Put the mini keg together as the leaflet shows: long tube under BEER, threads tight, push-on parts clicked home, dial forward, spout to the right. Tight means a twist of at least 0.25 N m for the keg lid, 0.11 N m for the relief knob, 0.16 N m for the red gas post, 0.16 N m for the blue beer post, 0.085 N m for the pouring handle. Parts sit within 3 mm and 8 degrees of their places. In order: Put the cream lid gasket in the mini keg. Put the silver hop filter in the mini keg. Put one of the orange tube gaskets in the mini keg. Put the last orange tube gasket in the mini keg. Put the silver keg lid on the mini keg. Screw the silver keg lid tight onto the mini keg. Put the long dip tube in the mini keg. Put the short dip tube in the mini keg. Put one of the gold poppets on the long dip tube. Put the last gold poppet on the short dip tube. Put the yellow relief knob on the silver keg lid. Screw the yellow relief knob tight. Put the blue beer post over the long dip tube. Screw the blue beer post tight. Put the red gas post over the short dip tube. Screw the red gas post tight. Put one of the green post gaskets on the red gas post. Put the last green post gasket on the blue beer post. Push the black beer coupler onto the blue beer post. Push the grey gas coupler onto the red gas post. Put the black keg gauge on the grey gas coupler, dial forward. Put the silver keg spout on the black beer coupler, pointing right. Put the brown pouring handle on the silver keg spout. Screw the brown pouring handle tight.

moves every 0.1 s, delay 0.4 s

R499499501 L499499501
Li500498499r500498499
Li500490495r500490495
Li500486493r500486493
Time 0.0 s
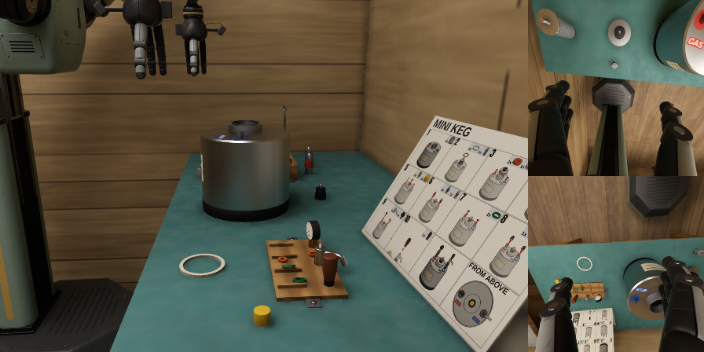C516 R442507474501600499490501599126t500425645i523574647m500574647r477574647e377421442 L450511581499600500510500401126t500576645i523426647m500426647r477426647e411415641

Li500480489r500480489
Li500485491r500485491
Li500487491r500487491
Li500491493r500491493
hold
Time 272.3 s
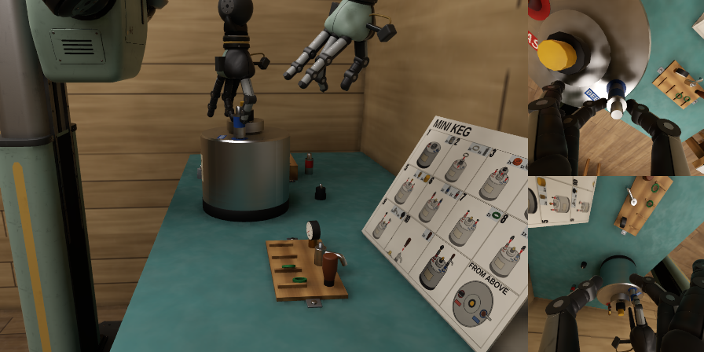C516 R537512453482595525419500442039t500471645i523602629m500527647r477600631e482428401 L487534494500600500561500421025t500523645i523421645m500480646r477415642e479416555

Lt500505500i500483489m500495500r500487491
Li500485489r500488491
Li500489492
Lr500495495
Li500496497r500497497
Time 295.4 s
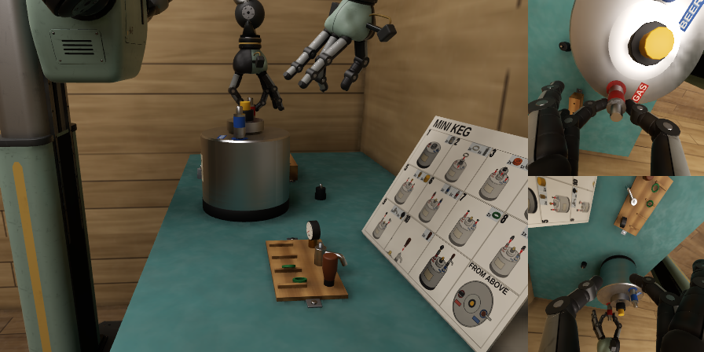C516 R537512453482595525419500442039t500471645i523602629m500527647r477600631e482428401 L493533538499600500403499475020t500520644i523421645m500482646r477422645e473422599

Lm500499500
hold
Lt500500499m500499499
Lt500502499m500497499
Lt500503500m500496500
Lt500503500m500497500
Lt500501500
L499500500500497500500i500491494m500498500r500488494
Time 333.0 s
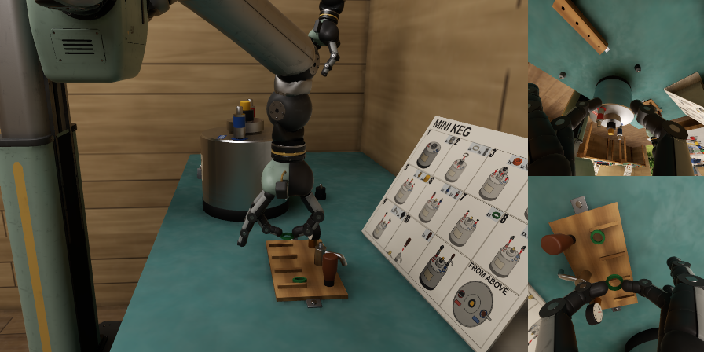C516 R514572430501600500400501510017t500480629i523579644m500515631r477579644e473468377 L541511575477593473576500435041t500530645i523397629m500472646r477398630e481429592

R501467542500503501500e523468532
R501470544500503501500e522469536
R501472545500502500500e520473536
R502472546500502500500e519480537
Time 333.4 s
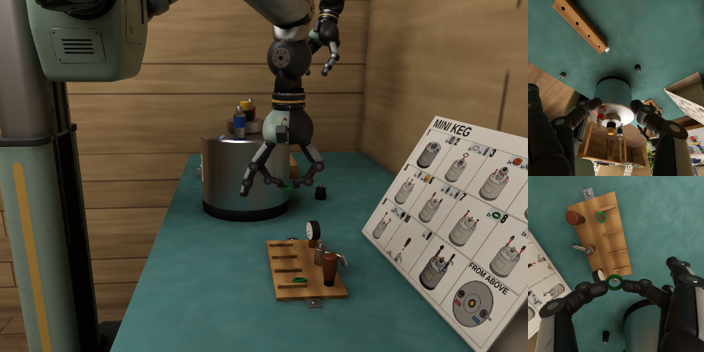C516 R514553444501600500401501512017t500480629i523578645m500515631r477578645e480455385 L542512575477593473576500435041t500530645i523397629m500472646r477398630e481430592

R501473546e516478539
R502473546500502500500e513475542
R502472545500502500500e510477541
R500473545501502500500e507481539
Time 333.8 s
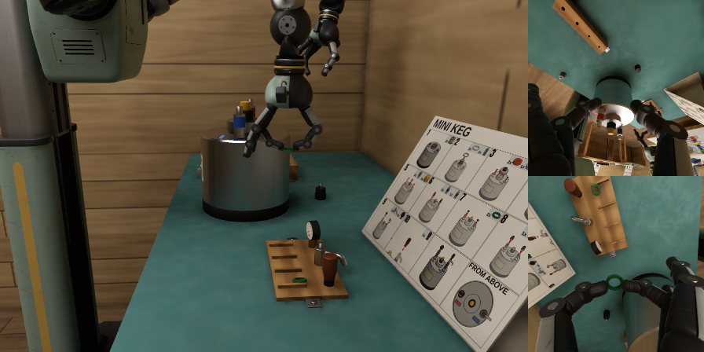C516 R515542461501600500401501515017t500480629i523578645m500515631r477578645e489444400 L542512575477593473576500435041t500530645i523397629m500472646r477398630e481430592

R499474546501502500500e503477542
R496477546500502500500e502480544
R492479548500503500500e502486543
R486483548
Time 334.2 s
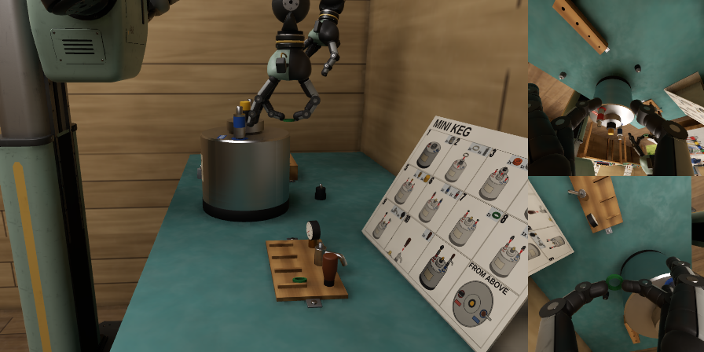C516 R516529484501600500402501519017t500480629i523578645m500515631r477578645e493433418 L542512575477593472576500435041t500530645i523397629m500472646r477398630e481429592

R482486546501502500500
R477491545
R473495544500502499500
R471497543500502499500
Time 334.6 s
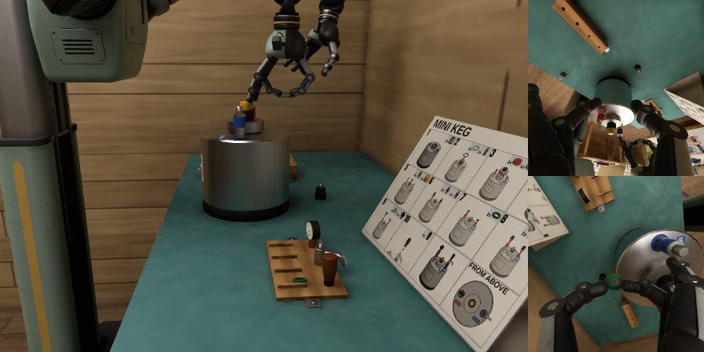C516 R513520505500600500402500522017t500480629i523578645m500515631r477578645e493426437 L542512575477593472576500435041t500530645i523397629m500472646r477398630e481429592

R470498542501502500500e494500539
R475500534
R480503526500501500500
R487509516
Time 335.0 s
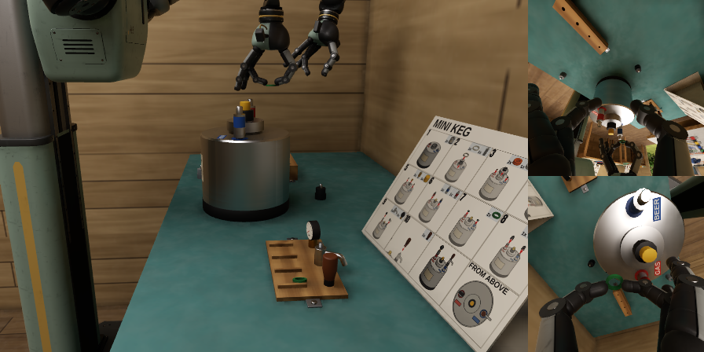C516 R504517523501600500403501525017t500480629i523578645m500515631r477578645e493425454 L542512575477593472576500435041t500530645i523397629m500472646r477398630e481429592

R493514508
R497515502
R498513499501500500500
R499508499
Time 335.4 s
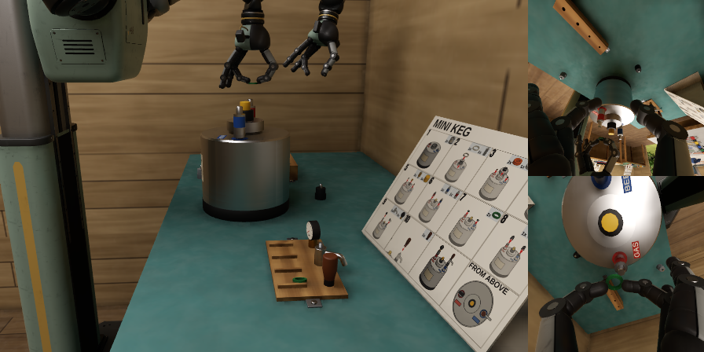C516 R494519538501600499404501527017t500480629i523578645m500515631r477578645e490426467 L541512576477593472576500435041t500530645i523397629m500472646r477398630e481430592

hold
hold
hold
hold
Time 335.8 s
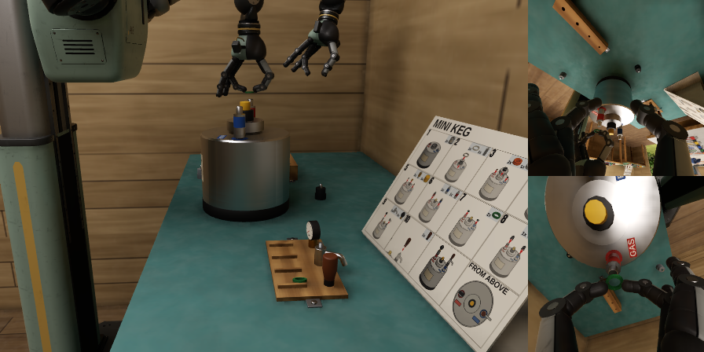C516 R493525539501600500404501527017t500480629i523578645m500515631r477578645e492430468 L542512575477593472576500435041t500530645i523397629m500472646r477398630e481430592

R499499498
hold
R500502497503500500500
R500505496506500501500
R500505495505500501500
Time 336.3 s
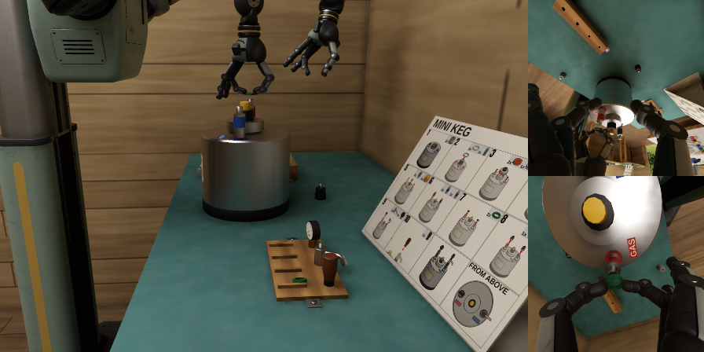C516 R493525539501600500404501527017t500480629i523578645m500515631r477578645e492430468 L542512575477593472576500435041t500530645i523397629m500472646r477398630e481430592

R500504496503500500500
R498505499
R498505500
R499505499
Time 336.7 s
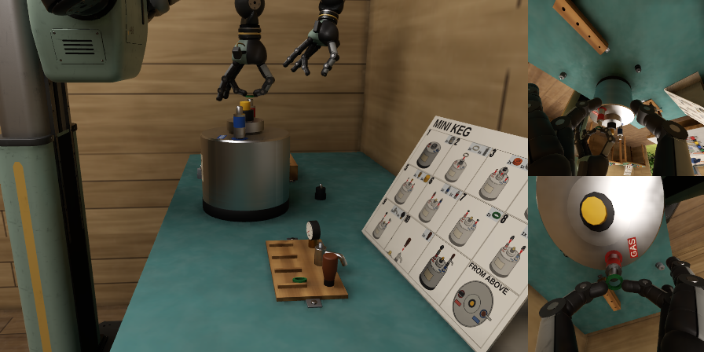C516 R494527537500600506404498527017t500480629i523578645m500515631r477578645e494432463 L542512575477593472576500435041t500530645i523397629m500472646r477398630e481430592

R499506498
R499507498
R499507499
hold
